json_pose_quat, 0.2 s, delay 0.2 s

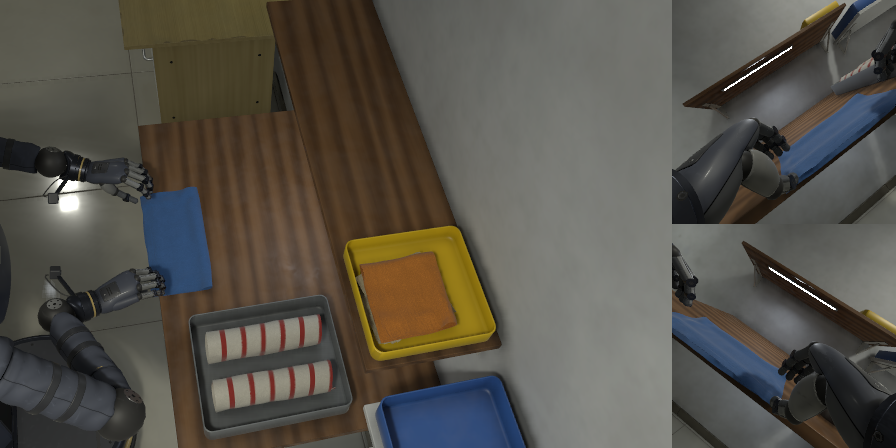R 386 33 895, 63 23 -74, 72 17 67, 33, tips 15 23 124, 21 71 125, 4 71 125, -12 72 122, -27 74 109. L 392 282 895, 62 -24 -74, -72 19 -67, 34, tips 15 -22 125, 21 -71 126, 4 -71 125, -13 -72 121, -28 -74 109. Base. Camera 431 -783 2424, 23 49 -84, 96 -25 12
{"right": {"position": [0.386, 0.033, 0.895], "rotation": [0.195, 0.570, 0.738, 0.304], "gripper": 0.033, "thumb": [0.015, 0.023, 0.124], "index": [0.021, 0.071, 0.125], "middle": [0.004, 0.071, 0.125], "ring": [-0.012, 0.072, 0.122], "little": [-0.027, 0.074, 0.109]}, "left": {"position": [0.392, 0.282, 0.895], "rotation": [0.190, -0.558, 0.748, -0.303], "gripper": 0.034, "thumb": [0.015, -0.022, 0.125], "index": [0.021, -0.071, 0.126], "middle": [0.004, -0.071, 0.125], "ring": [-0.013, -0.072, 0.121], "little": [-0.028, -0.074, 0.109]}, "base": [0.000, 0.000, 0.000]}

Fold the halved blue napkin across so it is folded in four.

{"right": {"position": [0.395, 0.033, 0.900], "rotation": [0.182, 0.567, 0.760, 0.261], "middle": [0.004, 0.072, 0.125], "ring": [-0.012, 0.071, 0.122], "little": [-0.027, 0.073, 0.109]}, "left": {"position": [0.401, 0.283, 0.900], "rotation": [0.176, -0.573, 0.757, -0.261], "thumb": [0.015, -0.023, 0.125], "little": [-0.028, -0.073, 0.109]}}
